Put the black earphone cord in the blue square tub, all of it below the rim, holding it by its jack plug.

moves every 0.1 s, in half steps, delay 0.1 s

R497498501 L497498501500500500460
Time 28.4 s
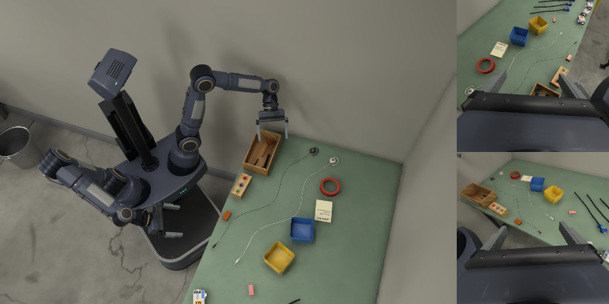C558 R417867402581557511516497401110e314791431 L517867494503567426400500496110e447792524

L495498491500502500460
L493500476500504500460
R498500499 L486502454501508498500
L477504433503512499460
L468506414503516499460
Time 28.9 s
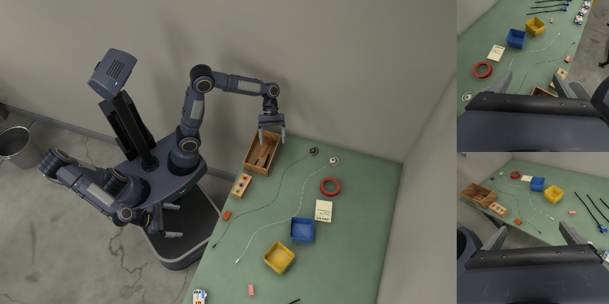C558 R417867402581558511516497401110e314791431 L515868487500568426400500500079e446792523

L459512404503518499468
L450516403503518499500
L446520408501518498500
L439524409501518498500
L438528413502518501500
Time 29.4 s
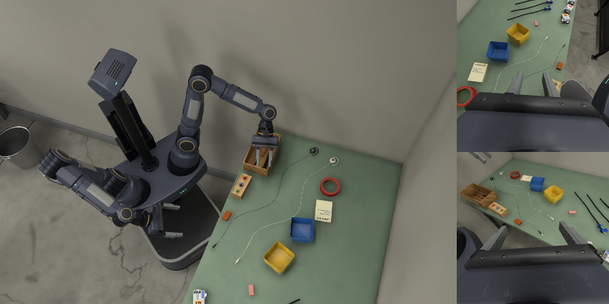C558 R417867402581558511516497401110e314791431 L503873462488569429401501517040e445792523

L437530415503518499500
L437532419503516499500
L431534419501516498500
L428538422500516500500
L431540425501516498500
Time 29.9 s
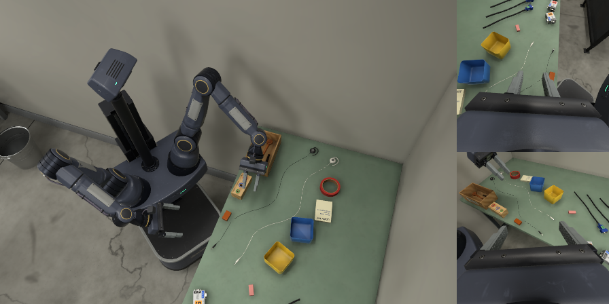C558 R417867402581558511516497401110e314791431 L485882438478571433405501533040e451794521

L434542428503516499500
L429544429503516499500
L429548431500514500500e557530458
L428552433500514500500e559536450
L431554436501514498500
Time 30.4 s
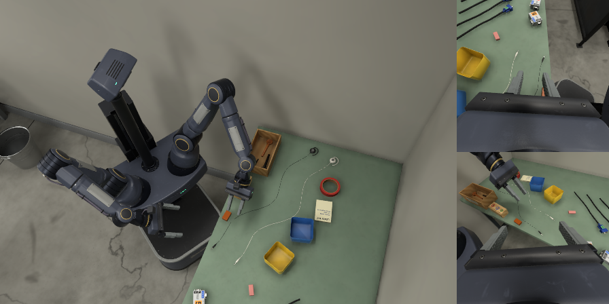C558 R417867402581557511516497401110e314791431 L467895418468572438411500546040e464799511

L432556438501514498500
L435562442503514499500
L438568445502514501500
L442574447500514500500
L451572457501510498500
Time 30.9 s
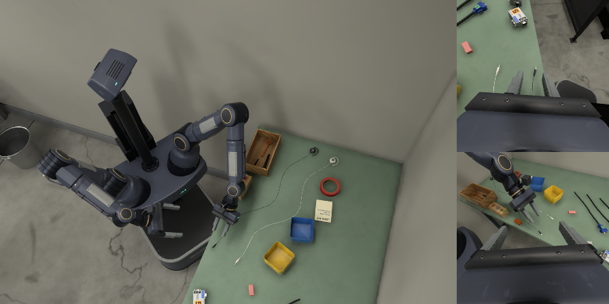C558 R417867402581558511516497401110e314791431 L449912402460573445419500558040e477811491

L463566468501506498500
L474554479
L485540488
L494522493
L498508499500500500500
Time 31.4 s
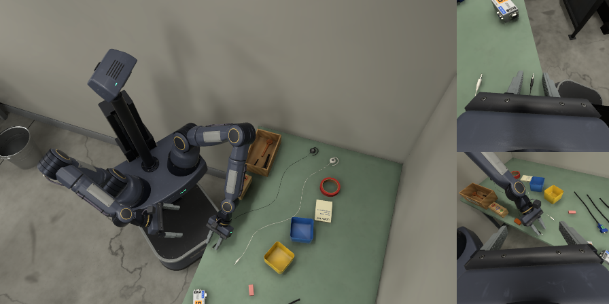C558 R417867402581557511516497401110e314791431 L441927395459574447421500561040e483825475

hold
hold
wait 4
L499496502
hold
hold
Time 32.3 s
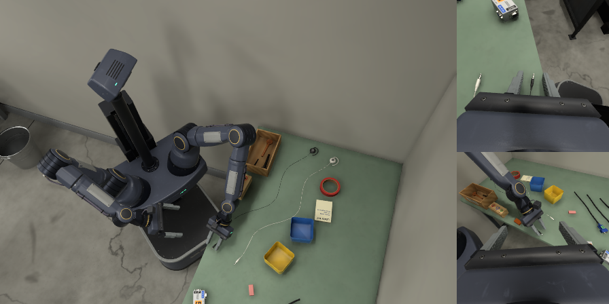C558 R417867402581557511516497401110e314791431 L441928394458574447421500562040e483826475

hold
L499502502500502500500
L497508503500506500500
L497510503500508500500
L499510504500508500486
L499510504500508500500
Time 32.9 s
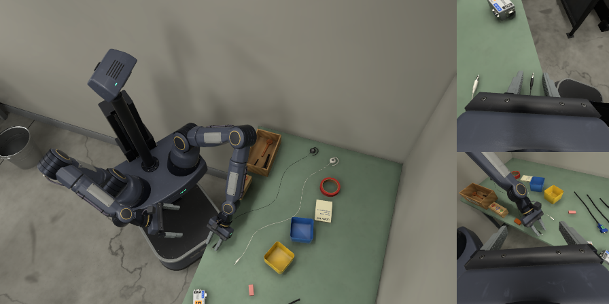C558 R417867402581557511516497401110e314791431 L441929395456574449424500565040e483827474

L497510503500508500500
L497510503498506499500
L497508503498506499500
L499508504
L499510502
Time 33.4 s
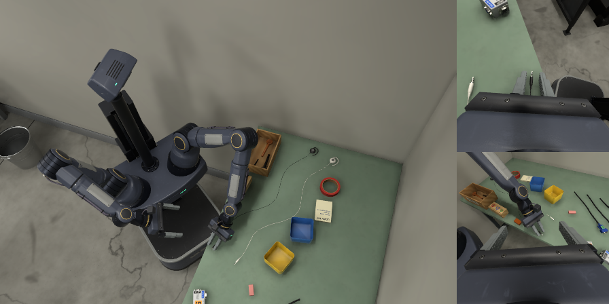C558 R417867402581557511516497401110e314791431 L441932395453574451428500570026e485830473

L500510500
L500508500
L499498502
hold
hold
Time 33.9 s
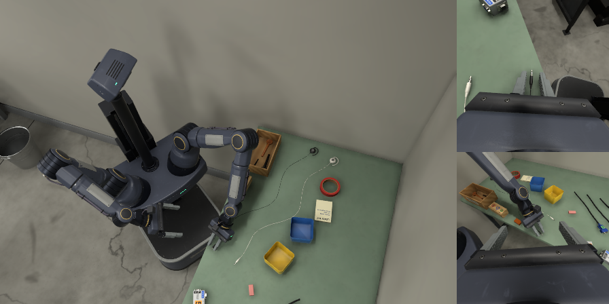C558 R417867402581557511516497401110e314791431 L441934395453573451428500570026e485831472

hold
hold
hold
L500498500500500500474
hold
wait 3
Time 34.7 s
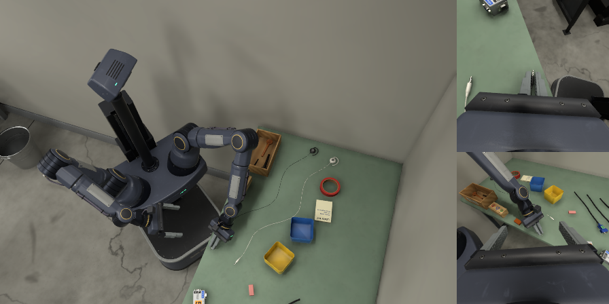C558 R417867402581557511516497401110e314791431 L441934395453574451428500570006e485831472

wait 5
R499496502 L499494502
R499484502e501484498 L499484502e499486497
R499466502e501466498 L497468501e501468498
R497452501e500456500 L497452501e498456499
R499446502e497456503 L499446502e495448502
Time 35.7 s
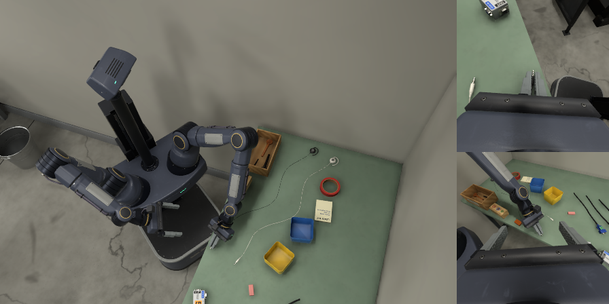C558 R417863402581557511516497401110e314788431 L441930395453574451428500570005e485828472

R499450502e499458502 L499450502e497454501
R499454502e500458500 L499454502e500458500
R499460504e501458498 L497460501e501462498
R497466501e504460495 L499466502e501466496
R499476502e507464492 L499476502e504476495
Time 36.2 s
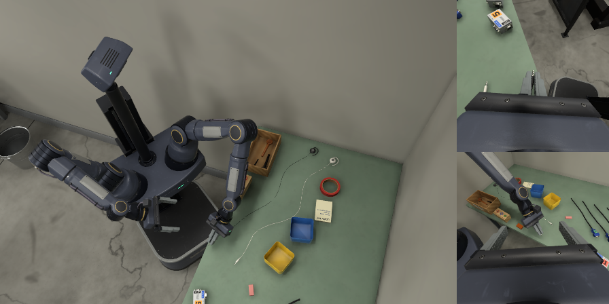C558 R417850402581558511516497401110e313776432 L441917395453574451428500570005e484815473

Le503492497
R499498502
hold
hold
hold
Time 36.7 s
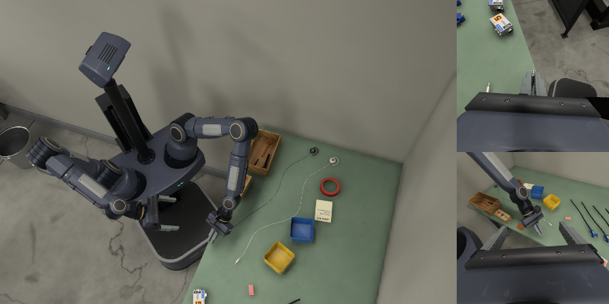C558 R417848402581558511516497401110e314772431 L441914395453574451428500570005e485812472

hold
L503482503
L506464507500498500500
L515442512500492500500
L523424518500488500500
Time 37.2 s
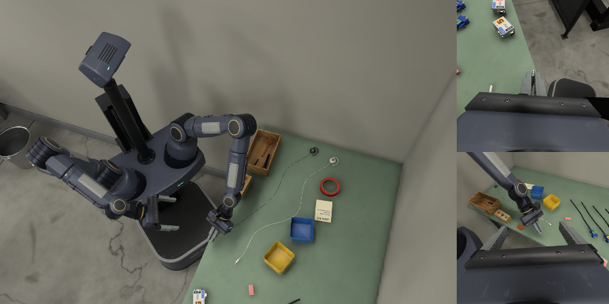C558 R417848402581557511516497401110e314772431 L442909396454574451427500569005e484809474

L532406523500482500500
L536402527502480501500
L541400531502478501500
L544404535499478502500
L550404537497476501500
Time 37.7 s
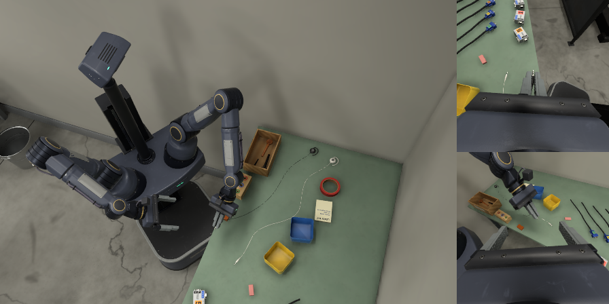C558 R417848402581557511516497401110e314772431 L452884403463574443416500554005e473788490

L551408540500476500500
L554410543500476500500
L557412542498478499500
L558416544497476501500
L561418548499474502500
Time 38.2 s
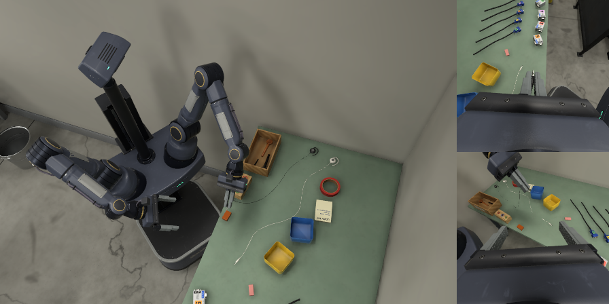C558 R417848402581557511516497401110e314772431 L467860414477573435406500534005e455775511

L562418549497474501500
L563420547497476501500
L566422550496476499500
L565426552496474499500
L569424553496472500500
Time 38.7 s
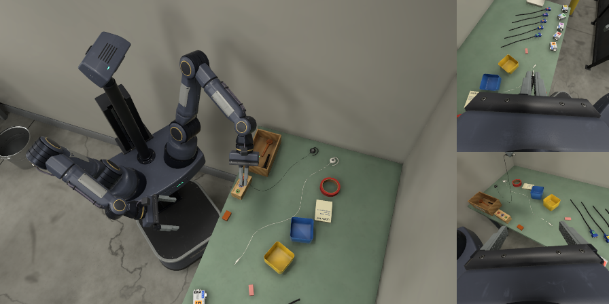C558 R417848402581557511516497401110e314772431 L484838427493571429401500510005e441772524

L569428553496474500500
L571428554494474500500
L573430555492472499500
L575430556492472499500
L574432557493472497500
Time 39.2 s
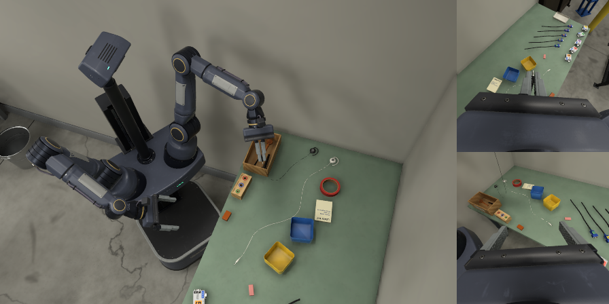C558 R417848402581557511516497401110e314772431 L504819442511566426401500485005e434771529

L574434557491470496500
L578434559491470496500
L578434559489470496500
L577434561489470496500
L579434561488470493500
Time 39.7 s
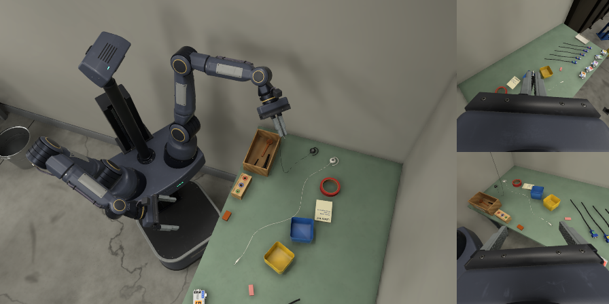C558 R417848402581557511516497401110e314772431 L527799459535558427410499456005e433771528

L579434561488468493500
L578434563487468490500
L576434564487468489500
L576432564486466486500
L576430564486466486500
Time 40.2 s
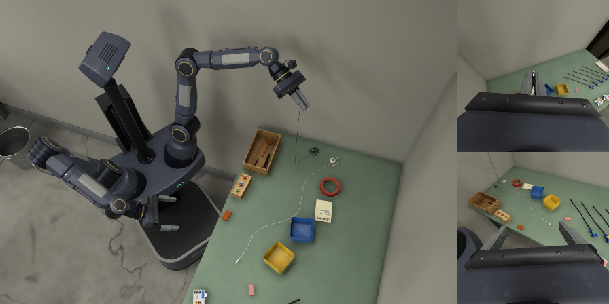C558 R417848402581557511516497401110e314772431 L547783474558548434425500434005e436771526

L572430563486468486500
L567430559487468484500
L563426557487468480500
L556424554487468480500
L545422548488468480500
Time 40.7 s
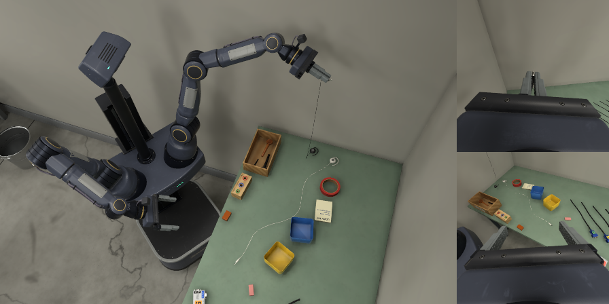C558 R417848402581557511516497401110e314772431 L566764491581530450447500415005e444772522

L535418537491470479500
L522422526493474480500
L509430516492480482500
L501434509493490484500
L495436502496500488500
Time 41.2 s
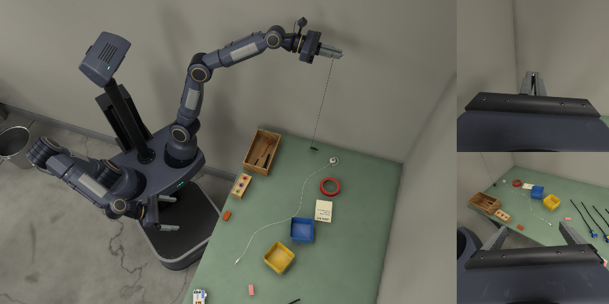C558 R417848402581558511516497401110e314772431 L573745498594511468468500405006e448773520

L492438493496506490500
L490436483496510490500
L484440464496512490500
L478442442496512488500
L471450422496514490500
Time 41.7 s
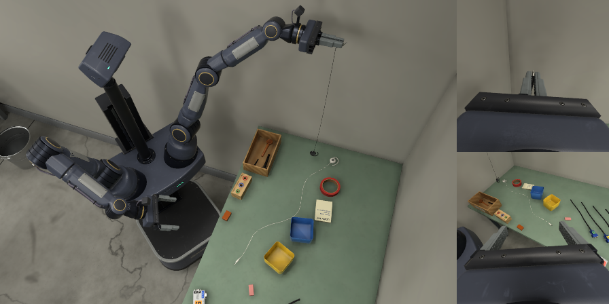C558 R417848402581558511516497401110e314772431 L571728492592501461461499408006e455776517

L466462407496516490500
L464474402496516490500
L464486402495516491500
L463494404495516491500
L464496402497516492500
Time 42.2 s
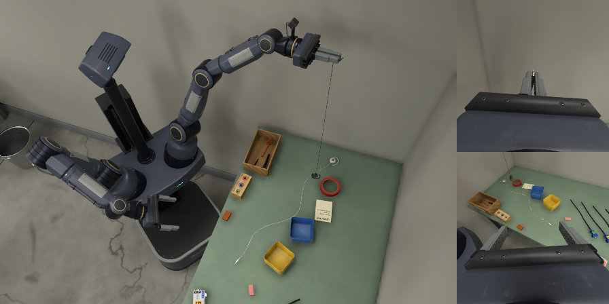C558 R417848402581558511516497401110e314772431 L562721464585491448448500415006e453774513

L465496400496516494500
L466498401494518493500e507502488
L466498402494518493500e510504487
L467498405496516494500
L467496409496516494500
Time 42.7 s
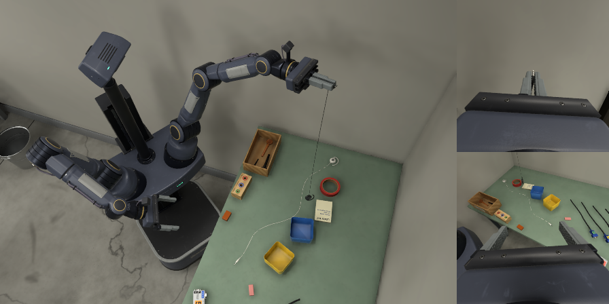C558 R417848402581558511516497401110e314772431 L555721440576484437437500423006e454775510

L470498419494516493500
L475498434493516495500
L478498446495514496500
L482496454497512497500
L483496457495512496500
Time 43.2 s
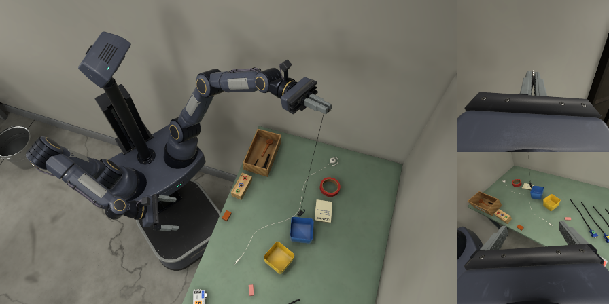C558 R417848402581557511516497401110e314772431 L549721420566478428427500432006e457776503

L483498457495512496500
L483498457497510497500
L484498464497506497500
L487498469
L490496481499502497500
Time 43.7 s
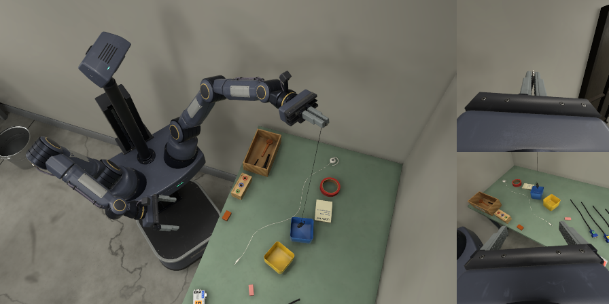C558 R417848402581557511516497401110e314772431 L545721409560474424421500438006e460778497

L493498491
L496500499498500499500
L496498500
hold
hold
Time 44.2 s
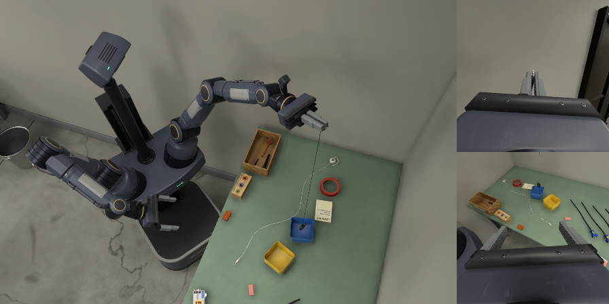C558 R417848402581557511516497401110e314772431 L544721406559473424421500439006e461779495

hold
hold
hold
L497498503
hold
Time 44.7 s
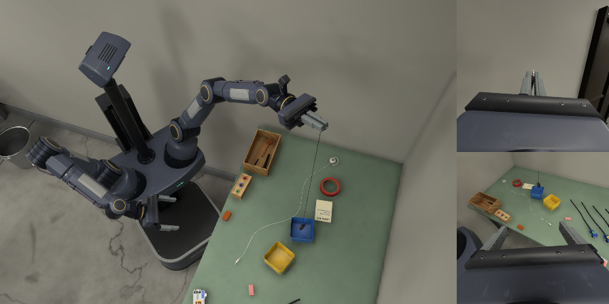C558 R417848402581557511516497401110e314772431 L544721406559473424421500439006e461779495

hold
L497498503
hold
hold
hold
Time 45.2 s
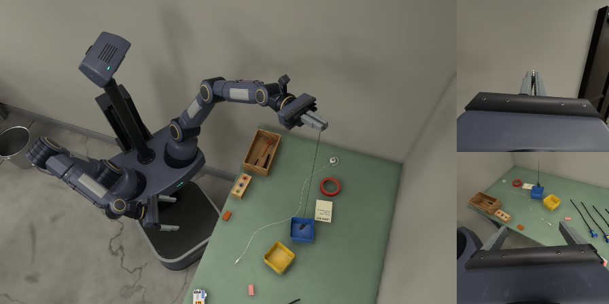C558 R417848402581557511516497401110e314772431 L544721406559473424421500439006e461779496

hold
hold
hold
hold
hold
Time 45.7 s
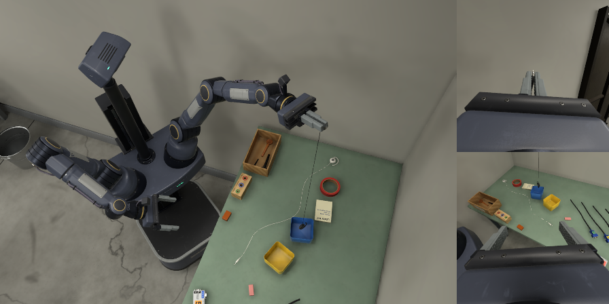C558 R417848402581557511516497401110e314772431 L544721406559473424421500439006e461779496

hold
hold
hold
hold
hold
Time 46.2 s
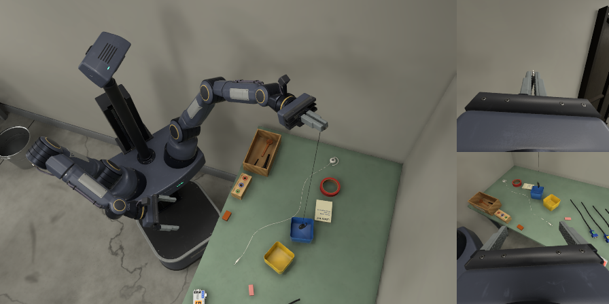C558 R417848402581557511516497401110e314772431 L544721406559473424421500439006e461779496

L496510494504500501500
L496526488507500505500
L497540490510500508500
L499548497513500510500
L498550499513500510500
